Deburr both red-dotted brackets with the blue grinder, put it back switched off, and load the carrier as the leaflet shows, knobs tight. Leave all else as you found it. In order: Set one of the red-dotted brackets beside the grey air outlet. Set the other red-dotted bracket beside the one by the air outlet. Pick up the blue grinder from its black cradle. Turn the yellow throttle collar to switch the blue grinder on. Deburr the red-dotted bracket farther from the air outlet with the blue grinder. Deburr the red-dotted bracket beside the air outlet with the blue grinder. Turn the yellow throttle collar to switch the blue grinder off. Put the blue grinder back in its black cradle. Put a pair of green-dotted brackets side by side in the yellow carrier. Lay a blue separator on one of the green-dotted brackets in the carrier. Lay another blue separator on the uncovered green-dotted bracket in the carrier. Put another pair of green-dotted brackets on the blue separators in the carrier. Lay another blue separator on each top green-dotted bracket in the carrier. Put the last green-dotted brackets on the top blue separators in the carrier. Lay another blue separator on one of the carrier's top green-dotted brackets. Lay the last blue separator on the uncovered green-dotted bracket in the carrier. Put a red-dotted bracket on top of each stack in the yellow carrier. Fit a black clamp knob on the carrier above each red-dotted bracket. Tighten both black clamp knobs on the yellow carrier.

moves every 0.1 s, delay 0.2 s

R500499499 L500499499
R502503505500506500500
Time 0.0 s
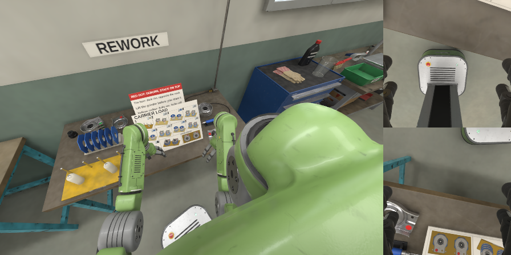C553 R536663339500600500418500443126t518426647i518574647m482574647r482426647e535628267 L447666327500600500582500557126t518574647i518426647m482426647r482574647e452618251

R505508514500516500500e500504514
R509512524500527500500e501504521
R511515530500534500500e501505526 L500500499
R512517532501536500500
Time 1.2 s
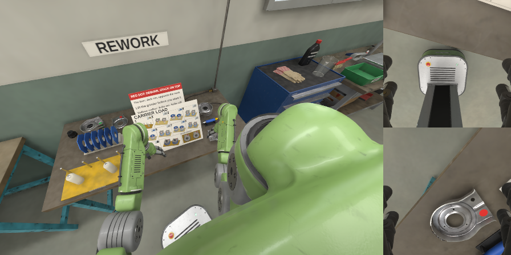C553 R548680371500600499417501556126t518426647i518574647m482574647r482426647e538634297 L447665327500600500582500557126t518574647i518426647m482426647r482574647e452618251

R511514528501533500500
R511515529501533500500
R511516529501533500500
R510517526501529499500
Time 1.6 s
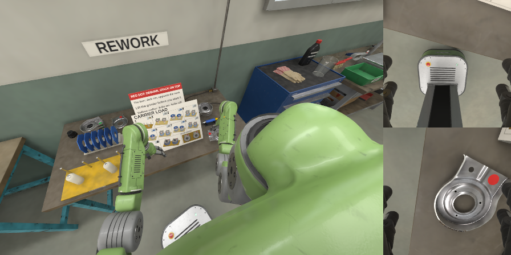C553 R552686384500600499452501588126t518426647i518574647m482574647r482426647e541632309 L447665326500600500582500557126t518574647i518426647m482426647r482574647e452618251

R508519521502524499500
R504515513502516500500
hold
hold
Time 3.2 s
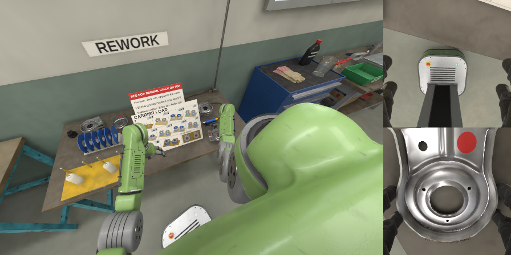C553 R556702394500600500486500599113t518435647i518564647m482564647r482434647e543629318 L447665326500600500582500557126t518574647i518426647m482426647r482574647e452618251

Rt500519503i500471503m500472503r500529503
Rt500521502i500469502m500469502r500532502
R500500498500500499500
hold
Rt499519502i500469502
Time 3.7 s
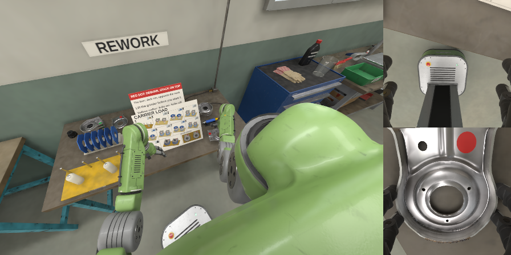C553 R556702394500600500486500599110t519437648i518563647m482562647r482437647e543629318 L447665326500600500582500557126t518574647i518426647m482426647r482574647e452618251

R500496498500499500500 L496499497
R499484497500494500500 L482498489500498500500
R497472496500487500500 L466498479500496500500
R493469494501476500500 L453497470501494500500
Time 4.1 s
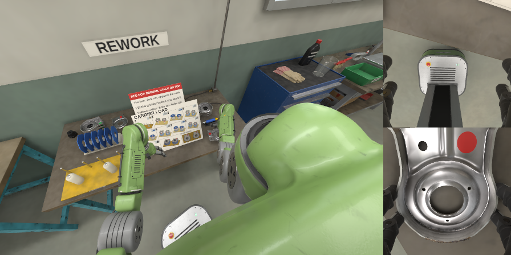C553 R555701393500600500485500599110t519437647i518563647m482562647r482437647e543630317 L446665326500600500582500557126t518574647i518426647m482426647r482574647e451618249

R489474491500466500500 L445496465500494500500
R488481490500461500500 L441496463500493500500
R489486491500459500500 L440497463500493500500
R489491491500459500500 L441497464499493501500
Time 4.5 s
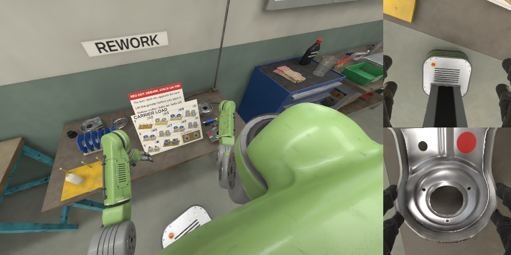C553 R552691391500600500449500586110t519436647i518563647m482562647r482437647e541631314 L425664314501600500577499564126t518574647i518426647m482426647r482574647e446618240

R489493492499459500500 L441497465499493501500
R489496491499460500500 L441497465499493501500
R489497490500459500500 L440497463499493501500
R489498489500459500500 L439496463500494501500
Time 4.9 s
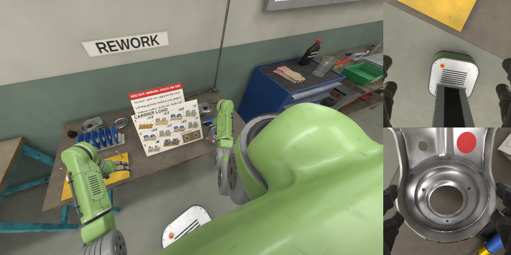C553 R548688388500600500409500542110t519436647i518563647m482562647r482437647e539631310 L401663299501600501570499572126t518574647i518426647m482426647r482574647e441617235

R489498489500459500500 L439496463500494501500
R489498489500460500500 L440497464499493501500
R489498490500460500500 L440497464499493501500
R489498490500460500500 L440496464500493501500
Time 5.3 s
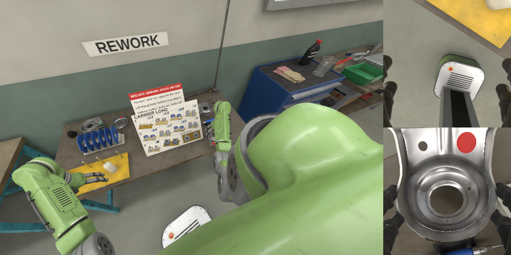C553 R544688384500600500401500483110t519436647i518563647m482562647r482437647e538632306 L376661285501600501563499578126t518574647i518426647m482426647r482574647e431614235

R490498490499462500500 L440496464500493501500
R492498492500467500500 L440496464500493501500
R494498494500475500500 L443496466500493501500
R497499496500487500500 L452496471500495501500
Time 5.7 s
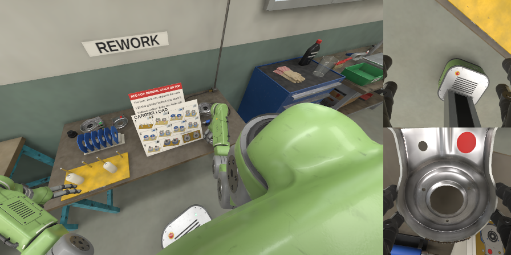C553 R539688380500600500426500433110t519436647i518563647m482562647r482437647e537633303 L351660270501600500554499584126t518574647i518426647m482426647r482574647e416610235

L464496478500496502500
L481497488
hold
hold
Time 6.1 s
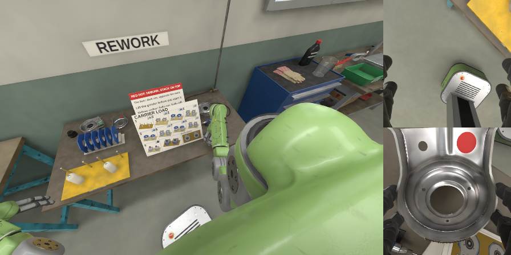C553 R538688379500600500438500421110t519436647i518563647m482562647r482437647e537633302 L334660260501600501548499588126t518574647i518426647m482426647r482574647e405606234

R501498499
hold
hold
R500498498
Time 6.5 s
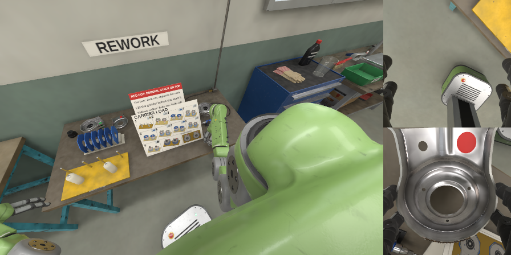C553 R538688379500600500438500422110t519436647i518563647m482562647r482437647e536633302 L333659260500600501548500588126t518574647i518426647m482426647r482574647e405606233

hold
hold
R501498499
B502500498
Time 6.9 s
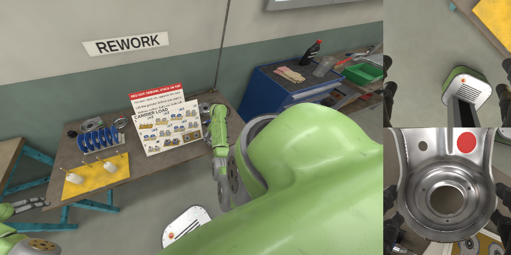C553 R538688379500600500438500422110t519436647i518563647m482562647r482437647e537633302 L333659260500600501548500588126t518574647i518426647m482426647r482574647e405606234

B508499493
L500500499 B515498486
B523497478
B531497471
B538496465
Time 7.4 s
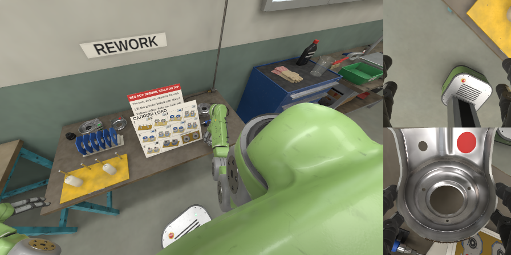C552 R538687380500600501438500422110t519436647i518563647m482562647r482437647e536633305 L332659260500600501548499588126t518574647i518426647m482426647r482574647e404606238

B543495460
B547493456
B551493452
B554492449
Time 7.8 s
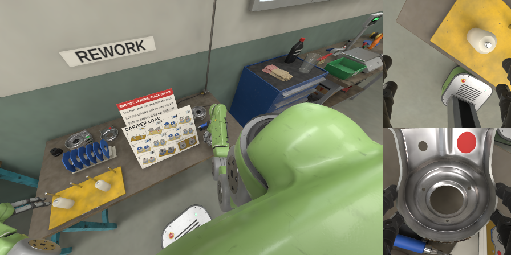C552 R538688379500600500438500422110t519436647i518563647m482562647r482437647e537633303 L333659260500600501548499588126t518574647i518426647m482426647r482574647e405606234

B555492448
B556492447
B556492448
B554492449
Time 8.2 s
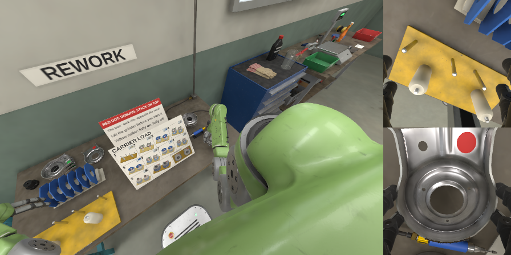C552 R538688379500600500438500422110t519436647i518562647m482562647r482437647e537633304 L333659260500600501548500588126t518574647i518426647m482426647r482574647e404606238

L502498498500500500500 B551493452
B547494455
Ri501469502m501469502r501530502 L502498498 B542495461
B536495466
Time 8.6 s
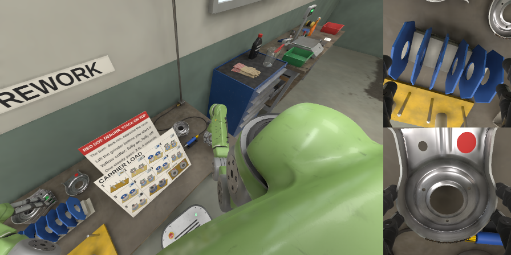C553 R539688378500600500438500422110t519436647i518562647m482562647r482437647e537633302 L333659259500600500548500588126t518574647i518426647m482426647r482574647e405606236

B529496472
B523497479
B515499486
B507500493
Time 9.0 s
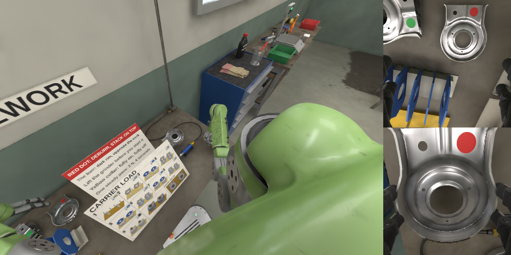C553 R539688378500600500438500422110t519436647i518562647m482562647r482437647e537633301 L333659259500600500548500588126t518574647i518426647m482426647r482574647e405606234

Rt499519502i501469502m501469502r501530502
Ri501469502m501469502r501530502
Ri501469502m501469502r501530502
Ri501469502m501469502r501530502
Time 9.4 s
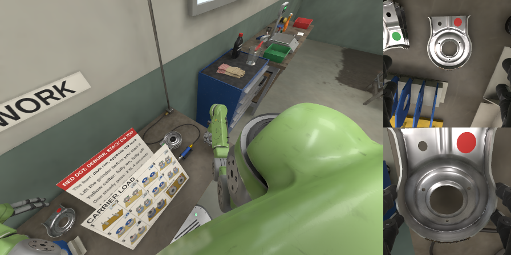C553 R539688378500600500438500422110t519436647i518562647m482562647r482437647e537633301 L333659259500600500548500588126t518574647i518426647m482426647r482574647e406606233

Ri501469502m501469502r501530502
Ri501469502m501469502r501530502
Ri501469501m501469501r501530502
Ri501469501m501469501r501530502
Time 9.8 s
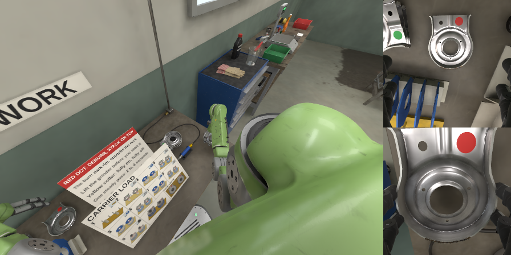C552 R538688379500600500438500422110t519436647i518562647m482562648r482437647e536633302 L333659260500600500548500588126t518574647i518426647m482426647r482574647e405606234

Ri501469501m501469501r501530502
Ri501469501m501470501r501530502
R501504499i501469501m501470501r501531502 L501504499
R503519499i501469502m501470502r501531502 L502517500500499500500
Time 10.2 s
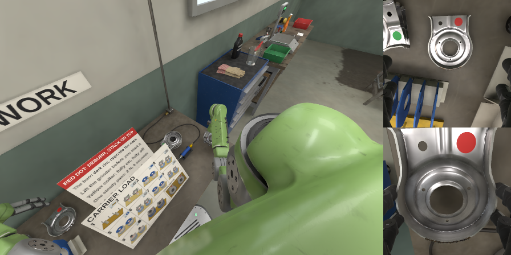C553 R538688379500600500438500422110t519436647i518562647m482562648r482437647e536633302 L333659259500600500548500588126t518574647i518426647m482426647r482574647e405606234

R504531499i501469502m501470502r501531502 L504531501
R503531499i501469501m501470501r501531502 L506542500500498500500
R502523498i501469501m501469501r501530502 L507549500
R501510499i501469501m501469501r501530502 L507551499500498501500
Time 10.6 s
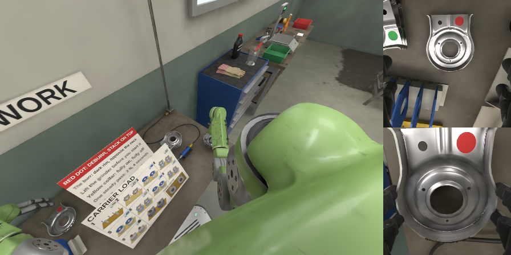C553 R539697379500600500438500422110t519436647i518562648m482562648r482437647e537635302 L334668260500600500547500588126t518574647i518426647m482426647r482574647e406611233

Ri501469501m501470501r501531502 L506548499
Ri501469502m501470502r501531502 L505540499501499501500
Ri501469502m501470502r501531502 L504529500501499501500
Ri501469501m501470501r501531502 L502514499
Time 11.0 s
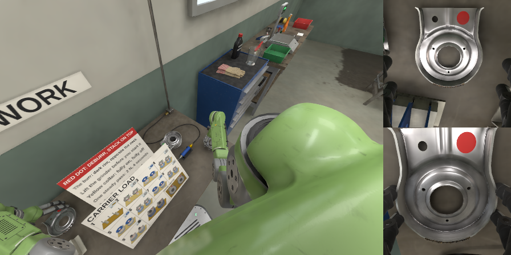C553 R539701379500600500438500422110t519436647i518562647m482562648r482437647e537635301 L336689260500600500545500589126t518574647i518426647m482426647r482574647e408618233

Ri502469501m502469501r502530502
Ri502469501m502469501r502530502 L501499499
Ri502469502m502469502r502531502
Ri502469502m502470502r502531502
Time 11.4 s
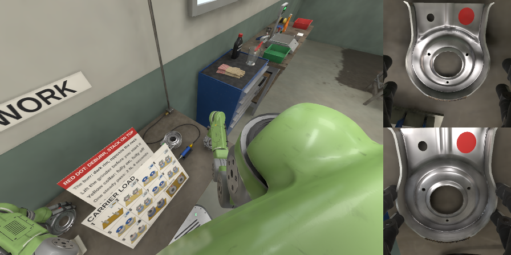C553 R539701379500600500438500422110t519436647i518562647m482562648r482437647e537635301 L337695260500600500544500590126t518574647i518426647m482426647r482574647e408619233

Ri502469501m502470501r502531502
R501499499i502469501m502469501r502531502 L500498499
Ri502469501m502469501r502531502
Ri502469502m502469502r502531502
R501499499i502469502m502470502r502531502
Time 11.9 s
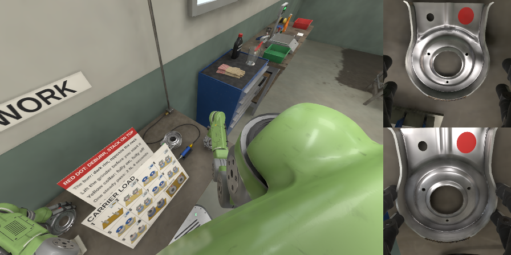C553 R540701379500600500438500422110t519436647i518562647m482562648r482437647e537635301 L337694260500600500544500590126t518574647i518426647m482426647r482574647e408619233

Ri502469501m502470501r502531502 L501499499
Ri502469501m502469501r502531502 L501500499t500498500i500502500m500502500r500498500
Ri502469502m502469502r502531502 L501506499500499500500t500495500i500505500m500505500r500495500
Ri502469502m502470502r502531502 L501513500t500495500i500505500m500505500r500495500
Ri502469501m502470501r502531502 L501515500t500496500i500505500m500504500r500495500
Ri502469501m502469501r502531502 L501513500t500497500i500504500m500504500r500496500
Ri502469502m502469502r502531502 L501509499t500497500i500504500m500504500r500496500
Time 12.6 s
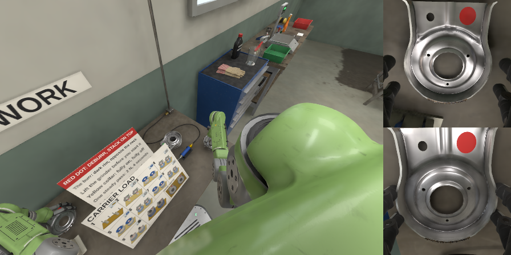C553 R539701379500600500438500422110t519436647i518562647m482562648r482437647e537635302 L337697260500600500543500590123t518569647i518431647m482431647r482569647e408620234

Ri502469502m502470502r502531502 L501505499t500497500i500504500m500504500r500496500
Ri502469501m502470501r502531502 L500501499t500497500i500499500m500504500r500496500
Ri502469501m502470501r502531502 L501500499t500500501i500502500m500502500r500498500
Ri502469502m502469502r502531502 L501500499t500492502i500515502m500513502r500486502
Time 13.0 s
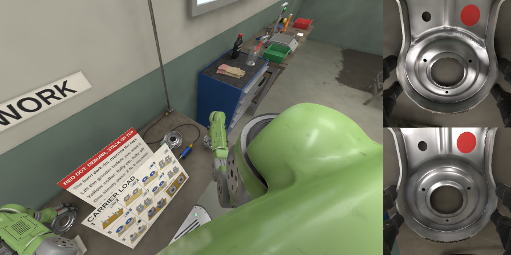C553 R540701379500600500438500422110t519436647i518562647m482562648r482437647e537635301 L337701260500600500543500590115t518566647i518435647m482435647r482565647e407620234

Ri502469502m502469502r502531502 Lt500483503i500527503m500525503r500474503
Ri502469501m502470501r502531502 Lt500479502i500532502m500532502r500467502
Ri502469501m502470501r502531502
Ri502469501m502470501r502531502
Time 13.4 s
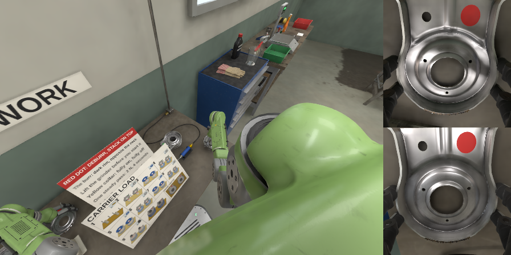C553 R539702379500600500438500422110t519436647i518562647m482562648r482437647e537635302 L337702260500600500544500590111t519564647i518437647m482438647r482563647e407620234

Ri502469502m502470502r502531502
R501500500t499511502i501481502m501482502r501518502 L501493499
R501499500t500502501i500497501m500497501r500503501 L501477499
R501495499t500499500i500501500m500501500r500499500 L499457500
R501488499t500499500i500501500m500501500r500499500 L500441500
R501481500t500499500i500501500m500502500r500499500 L500432500
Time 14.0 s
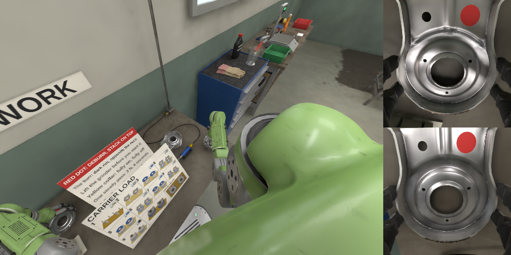C553 R540701379500600500438500422113t519435647i518564647m482564647r482435647e537635302 L337693260500600500543500590111t519564647i518437647m482438647r482563647e409619233

R501480499t500498500i500502500m500502500r500498500 L500429499
R501484499t500495500i500505500m500505500r500495500 L500429499
R500492499i500505500m500505500 L500430500
L500431501
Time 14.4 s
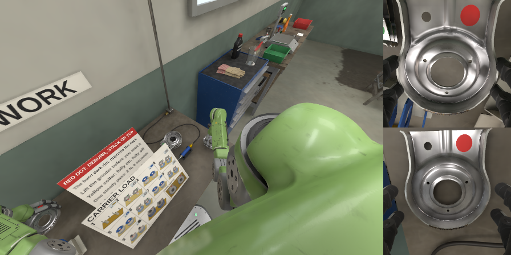C552 R540694379500600501438500422119t519432647i518567647m482567647r482432647e537634301 L337666260499600501543500590111t519564647i518437647m482438647r482563647e410611233

Rr500499500e500501502 L500431501e492452504
Re500502501 L501436500e494447503
R502499499t500500499m500500499e500502501 L501445499e495455502
L501460499
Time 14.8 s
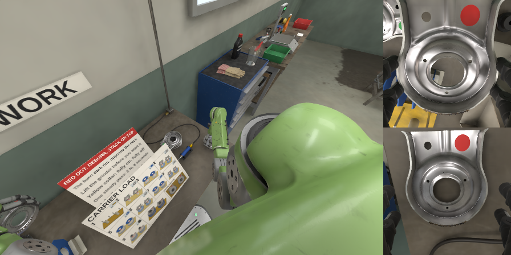C553 R540694379500600500438500422125t519429647i518570647m482571647r482429647e537635301 L337640260499600500543500590111t519564647i518437647m482438647r482563647e408595234

L501478499
Rm500501500
Ri500501499
hold
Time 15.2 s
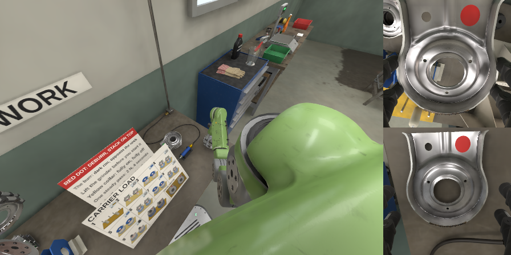C553 R540694379500600500438500422125t519429646i518570647m482571646r482429647e537635301 L337630260500600500543500590111t519564647i518437647m482438647r482563647e407587234

B499498500
B495492500
B487483500
L505496499 B479472499
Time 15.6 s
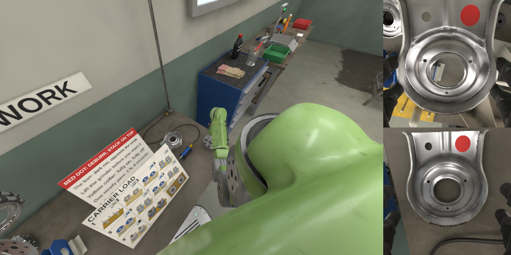C553 R540694379500600500438500422126t519429646i518571646m482571647r482429647e538635301 L337630260500600500543500590111t519564647i518437647m482438647r482563647e408587234

B473463499
B468455499
B463450499
B461446499
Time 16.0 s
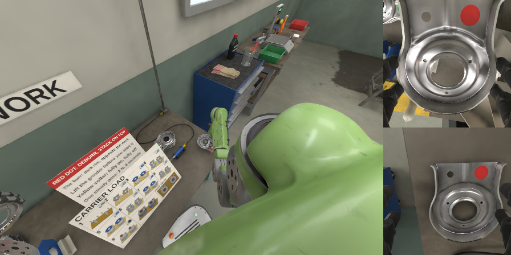C552 R541694379500600500438500422126t519429646i518571646m482571647r482429647e539635301 L338630260500600500543500590111t519564647i518437647m482438647r482563647e409587234

B461446499
B463448499
B466453499
B470458500
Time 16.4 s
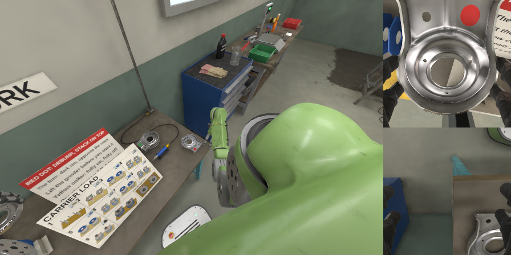C553 R539694379500600500438500422126t519429646i518571646m482571647r482429647e536635301 L336629260500600500543500590111t519564647i518437647m482438647r482563647e406587234

B475466500
B482476500
B490486499
Lt499482502i501531502m501531502r501468502 B497492499
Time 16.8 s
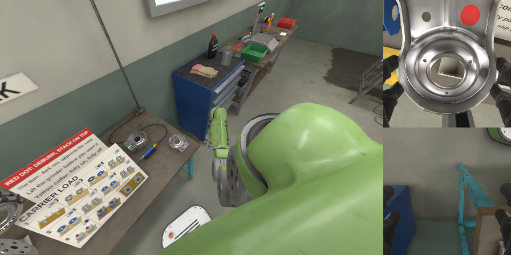C553 R538694379499600500438500422126t519429646i518571646m482571647r482429647e535635302 L336629260499600500543500590111t519564647i518437647m482438647r482563647e404587234

B501487500
B502473500
B502459499
Li501531502m501531502r501468502 B502452498
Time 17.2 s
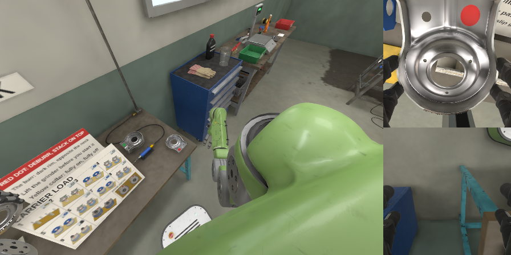C552 R541693380501600501438501422126t519429646i518571646m482571647r482429647e540635304 L338631261501600501543499590111t519564647i518437647m482438647r482563647e410587236

Li501531502m501531502r501468502 B502452498
Li501530502m501531502r501467502 B501458499
Li501530502m501531502r501467502 B501471499
Li501530502m501531502r501467502 B500488500
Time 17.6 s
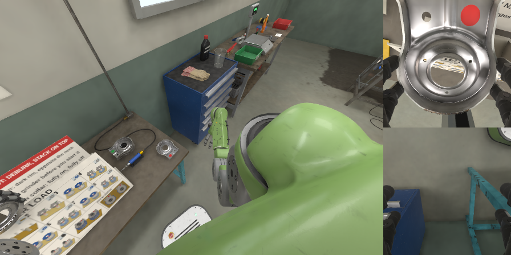C553 R539695378499600500438499422126t519429646i518571646m482571647r482429647e534635300 L336628260499600500543501590111t519564647i518437647m482438647r482563647e404587232

Li501530502m501531502r501467502
Li501530502m501531501r501467502
Li501531502m501531501r501467502
Li501531502m501531502r501467502
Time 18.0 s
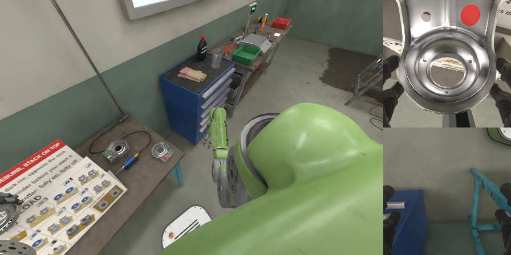C552 R539693378500600500438501422126t519429646i518571646m482571647r482429647e538636301 L336631260500600500543500590111t519564647i518437647m482438647r482563647e407587234

Li501531502m501531502r501467502
Li501531502m501531501r501467501
Li501531502m501531501r501467501
Li501531502m501531501r501467501
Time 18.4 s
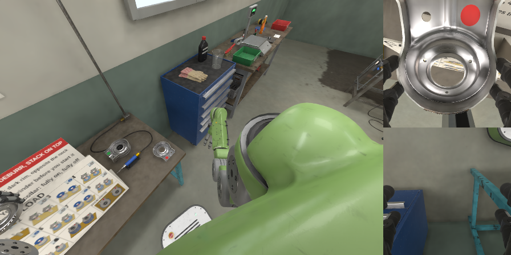C553 R540694379500600500438500422126t519429646i518571646m482571647r482429647e537635302 L337630261500600500543500590111t519564647i518437647m482438647r482563647e407587234

Li501531502m501531501r501467501
Li501531502m501531502r501467502
L506498507500497500500i501531502m501531502r501467502
L516496524500493500500i501531502m501531501r501467501
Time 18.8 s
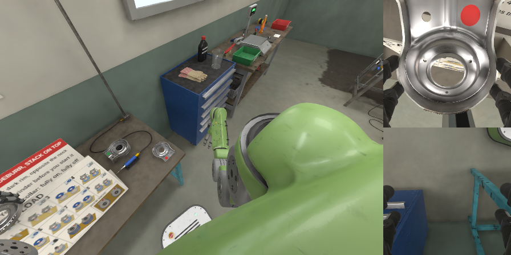C552 R540694379500600500438500422126t519429646i518571646m482571647r482429647e538635302 L337630260500600500543500590111t519564647i518437647m482438647r482563647e408587234

L525495540500489501500t499482502i501531502m502531501r502467501e509500516
L530495550500485501500i502531502m502531501r502467501e512500520
L535496554501483500500i502531502m502531502r502467502e514502522
L538497554501482500500i502531502m502531502r502467502e515502521
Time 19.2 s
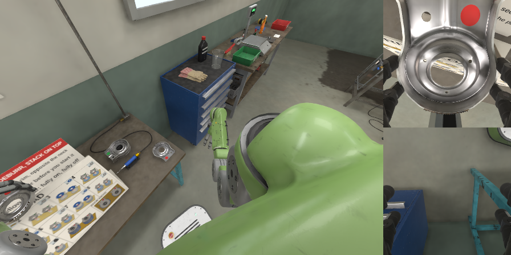C553 R540694379500600500438500422126t519429646i518571646m482571647r482429647e537635301 L345629275499600500529500596111t519564647i518437647m482438647r482563647e411588240

L543497549502481500500i502531502m502531501r502467501e519503518
L550497543503480500500i502531502m502531501r502467501
L555497537505480501500i502531502m502531501r502467501
L558498533505479501500i502531502m502531501r502467501
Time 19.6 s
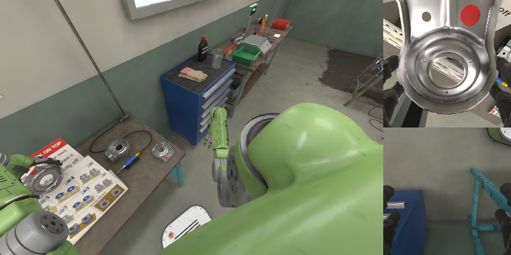C553 R540693378500600500438500422126t519429646i518571646m482571647r482429647e537635301 L363628296499600502502498600111t519564647i518437647m482438647r482563647e419590246

L559498530505479500500i502531502m502531501r502467501
L560498530505479499500i502531502m502531502r502467502
L559501530505480499500i502531502m502531502r502467502
L559506528505480499500i502531502m502531501r502467501
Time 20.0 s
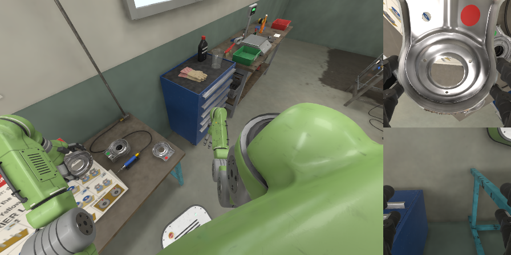C553 R540693379500600500438500422126t519429646i518571646m482571647r482429647e537635301 L387628310496600508471491595111t519564647i518437647m482438647r482563647e431597248

L557515524504481498500i502531502m502531501r502467501e523517501
L552527517502483498500i502531502m502531501r502467501e522515496
Re500500501 L545538509500486497500i502531502m502531501r502467501e518521494
Re500499501 L537546502499489497500i502531502m502531501r502467501e514529494
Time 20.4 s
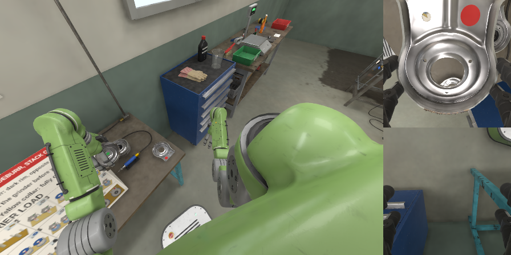C553 R540694379500600500438500422126t519429646i518571646m482571647r482429647e537635301 L410635321494599511446487583111t519564647i518437647m482438647r482563647e441604248

Re500497501 L531549499499492497500i502531502m502531501r502467501e511530493
L528550497498493498500i502531502m502531502r502467502
L528550497498493498500i502531502m502531502r502467502
L529552496497492498500i502531502m502531501r502467501
